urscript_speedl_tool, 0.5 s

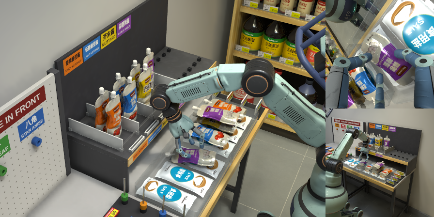R 171 1114 1261, 54 84 -9, -81 55 22, 58, tips 0 -27 146, 36 21 146, -36 21 146. Base. Camera 1214, 3 60 80, 100 -4 0

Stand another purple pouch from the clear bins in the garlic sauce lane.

speedl(in_tool([0.000, -0.001, 0.000, 0.00, 0.00, 0.00]), a=5)
rq_move(187)
set_thumb([0.000, 0.005, -0.001])
set_index([-0.017, -0.010, -0.001])
set_middle([0.016, -0.009, -0.001])
set_base([0.000, 0.000, 0.000])
